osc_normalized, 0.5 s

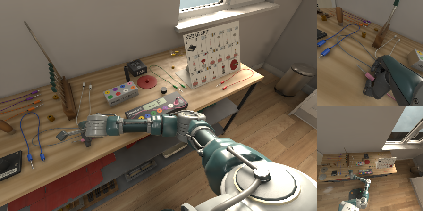R 557 86 -4, -2 34 -94, 100 5 0, 15, tips 17 26 107, 17 68 107, 7 44 75, -10 40 66, -22 39 60. Base. Camera 120 -42 594, 56 -33 -76, -51 -86 0

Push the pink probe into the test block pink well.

[0.051, 0.000, -0.002, 0.002, -0.001, -0.014, 0.69, 0.000, 0.000, 0.000, 0.000, 0.000, 0.000, 0.000, 0.000, 0.000, 0.000, 0.000, 0.000, 0.000, 0.000, 0.000, 0.000, 0.000, 0.000]
